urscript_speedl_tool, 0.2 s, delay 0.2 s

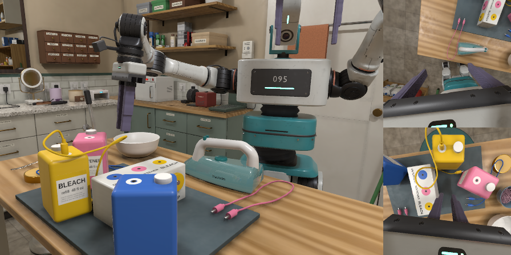R -182 155 743, -12 99 -8, -54 0 84, 25. L 304 -73 789, 0 100 0, -93 0 36, 128. Base. Camera 1224, 0 21 98, 100 -1 0

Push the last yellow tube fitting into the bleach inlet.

speedl(in_tool([0.036, 0.008, 0.028, 0.03, 0.12, 0.68]), a=5) # right
rq_move(226) # right
speedl(in_tool([0.000, 0.000, 0.000, 0.00, 0.00, 0.00]), a=5) # left
rq_move(0) # left
set_base([0.000, 0.000, 0.00])
